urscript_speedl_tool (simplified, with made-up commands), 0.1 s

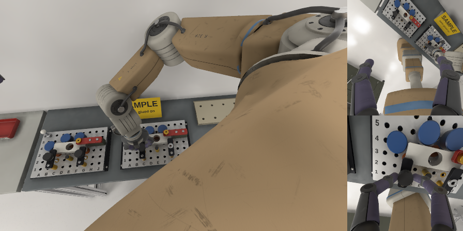R -130 635 216, 1 100 1, 96 -1 27, 25, tips 0 -21 146, 0 21 146. L -342 196 129, 0 100 0, 66 0 75, 126, tips 0 75 146, 0 -74 147. Base. Head -49 60. Camera 723, 0 87 50, 100 0 0

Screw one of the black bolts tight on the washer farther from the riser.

right: speedl(in_tool([0.003, 0.003, 0.001, -0.02, 0.02, 2.04]), a=5)
right: rq_move(233)
right: set_thumb([0.000, 0.000, 0.000])
right: set_index([0.000, 0.000, 0.000])
left: speedl(in_tool([0.000, 0.000, 0.000, 0.00, 0.00, 0.00]), a=5)
left: rq_move(0)
left: set_thumb([0.000, 0.000, 0.000])
left: set_index([0.000, 0.000, 0.000])
set_base([0.000, 0.000, 0.00])
set_head([0.00, 0.00])
